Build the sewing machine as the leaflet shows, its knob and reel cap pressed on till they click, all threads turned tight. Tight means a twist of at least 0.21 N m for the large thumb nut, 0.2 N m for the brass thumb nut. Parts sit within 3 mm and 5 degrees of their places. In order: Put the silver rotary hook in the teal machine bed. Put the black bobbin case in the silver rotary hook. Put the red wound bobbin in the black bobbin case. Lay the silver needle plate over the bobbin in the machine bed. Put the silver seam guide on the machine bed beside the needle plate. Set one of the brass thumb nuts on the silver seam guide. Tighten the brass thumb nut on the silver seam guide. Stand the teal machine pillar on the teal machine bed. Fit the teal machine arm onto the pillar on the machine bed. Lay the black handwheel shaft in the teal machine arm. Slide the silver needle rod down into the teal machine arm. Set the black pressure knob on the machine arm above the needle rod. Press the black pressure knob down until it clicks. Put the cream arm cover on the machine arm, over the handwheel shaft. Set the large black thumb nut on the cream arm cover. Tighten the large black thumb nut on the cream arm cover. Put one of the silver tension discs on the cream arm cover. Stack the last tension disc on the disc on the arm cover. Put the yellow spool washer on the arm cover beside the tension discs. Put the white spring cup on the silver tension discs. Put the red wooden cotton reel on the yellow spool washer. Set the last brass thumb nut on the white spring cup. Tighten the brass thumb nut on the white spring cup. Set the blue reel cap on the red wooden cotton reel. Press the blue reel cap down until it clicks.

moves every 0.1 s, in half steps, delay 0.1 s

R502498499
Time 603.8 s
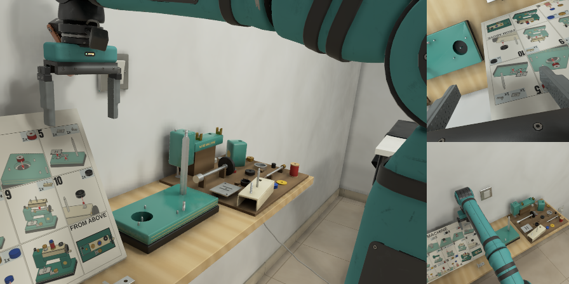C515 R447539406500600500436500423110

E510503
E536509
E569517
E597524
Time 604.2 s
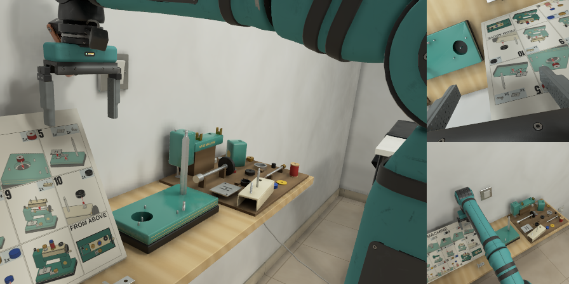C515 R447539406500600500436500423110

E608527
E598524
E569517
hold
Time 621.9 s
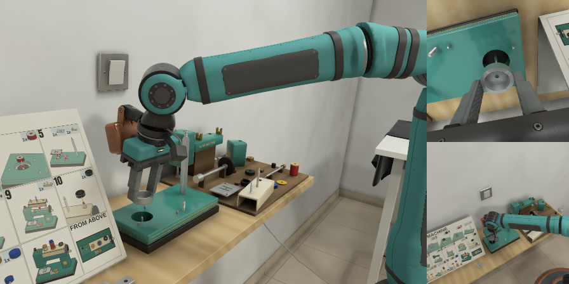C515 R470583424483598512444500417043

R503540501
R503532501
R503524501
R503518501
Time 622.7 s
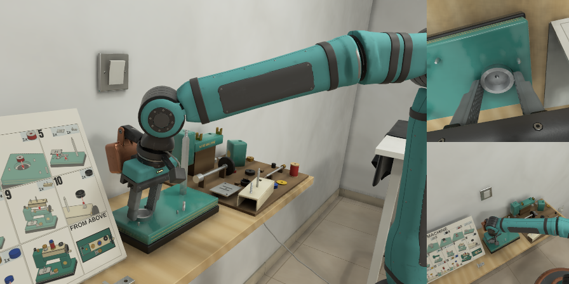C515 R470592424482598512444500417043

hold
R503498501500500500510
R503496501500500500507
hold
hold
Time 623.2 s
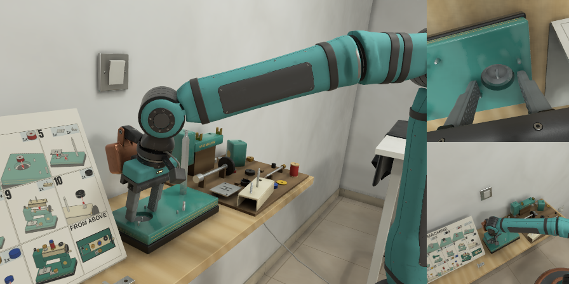C515 R470592424482598512444500417050

hold
hold
R503482501
R506462498
R516432492
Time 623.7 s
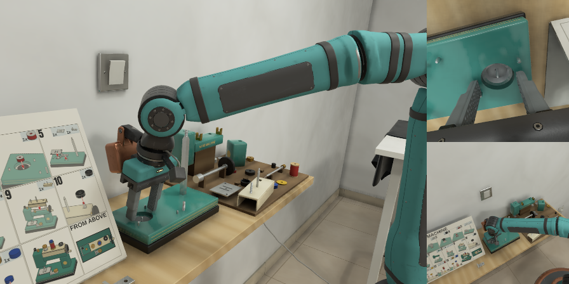C515 R470590424483598512444500417050

R526410485499498498492
R543392485497498495500
R560388496494498492500
R578404523494498492500
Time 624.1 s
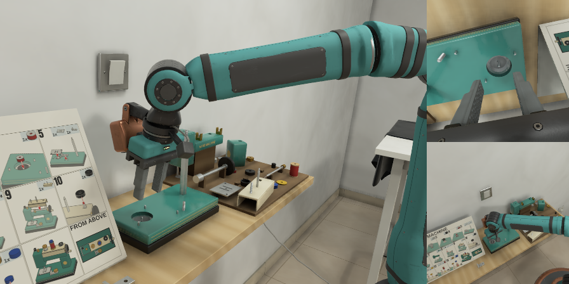C515 R474577422484598511445500417042

R590426553493498490500
R598454579493498490500
R598472596493498490500
R596486604493498490500
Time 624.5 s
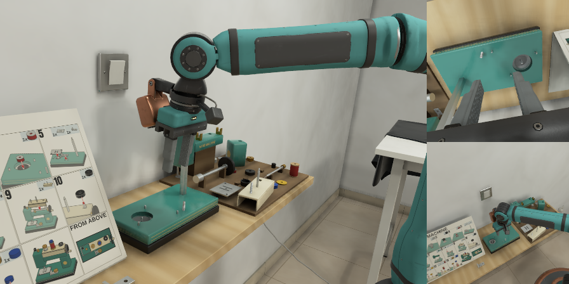C515 R490565433490599507446500416042

R594494606495496492500
R595498608495496492500
R594498608496498490500
R594498609495498489500
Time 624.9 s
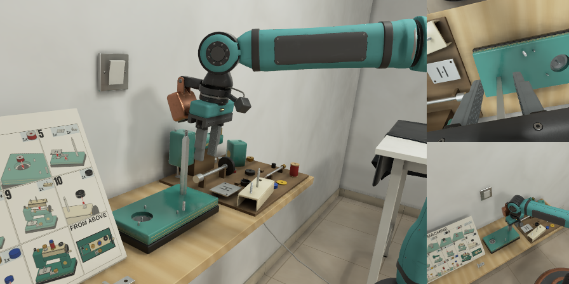C515 R505565450494600503447499415042

R593498609495498489500
R591504610495498489500
R588512610495498489500
R582524612495498489500
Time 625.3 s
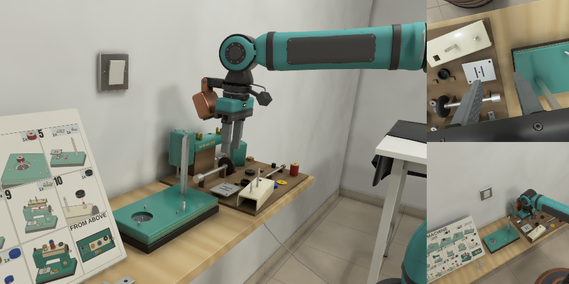C515 R518565466499600500448499414042

R573540610497496490500
R562560607497496490500
R549578601497496490500
R533588592497498490500
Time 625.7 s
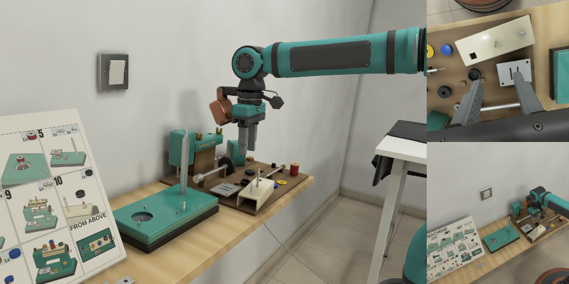C515 R530573486505600496450499413042

R518592580
R509580560500500496500
R503562542
R501536522
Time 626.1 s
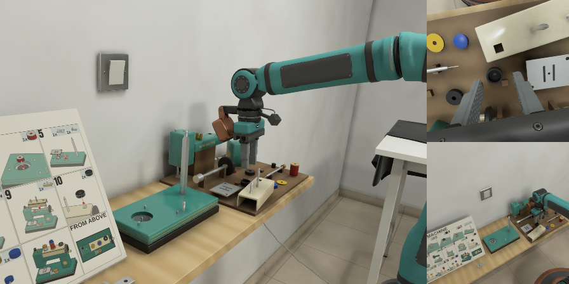C515 R532587497508600495450500413042

hold
hold
hold
R500500500
hold
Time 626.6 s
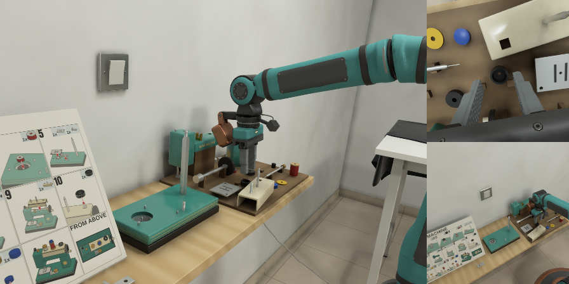C515 R532589498509600495450500413042

hold
hold
hold
R501498497
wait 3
R500510500
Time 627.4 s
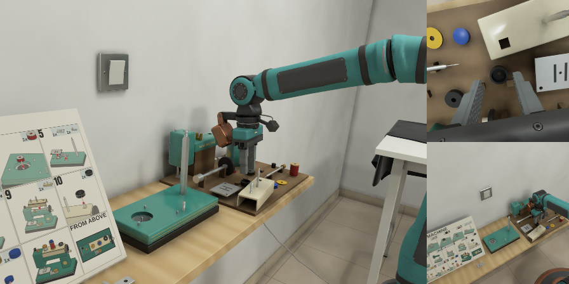C515 R532590498509600495450500413042

R500522500
R500536500
R502540499
R502536499
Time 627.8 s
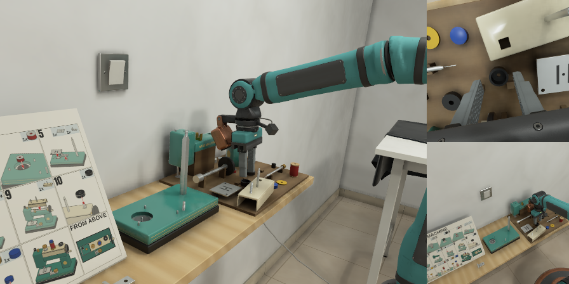C515 R532594498509600495450500413042

R502528499
R501516497
R499506498500500500500
hold
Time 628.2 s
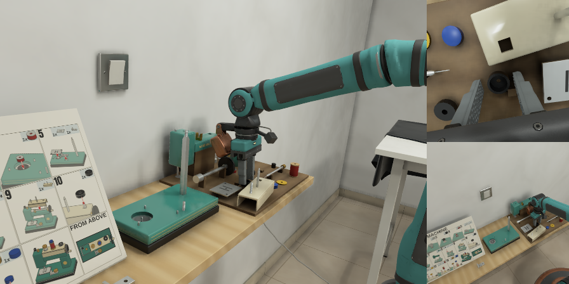C515 R532598498509600495450500413042

R502500499
R502498499500500500479
hold
R502498499
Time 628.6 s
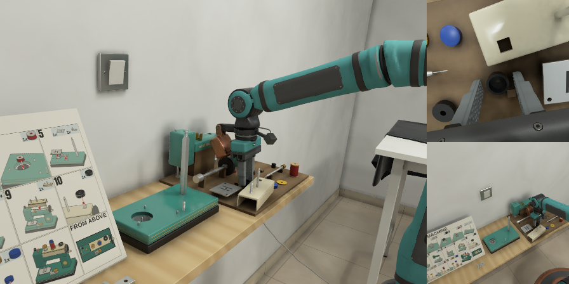C515 R532599498509599495450500413034

hold
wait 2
R502482499
R503462498
R510430494
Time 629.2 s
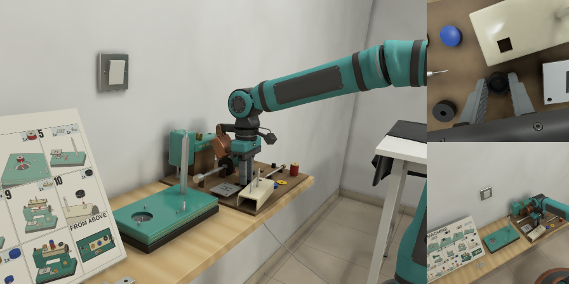C515 R532598498509599495450500413029

R518404487500498500500
R528384480
R529374470500496500500
R514378451
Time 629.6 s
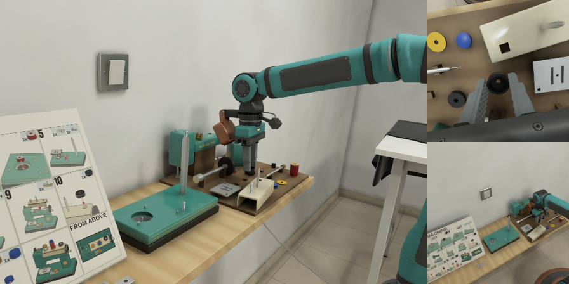C515 R535582496509600495451500413029

R491390430500496500500
R460416408
R440444394499496498500
R425470386497496499500
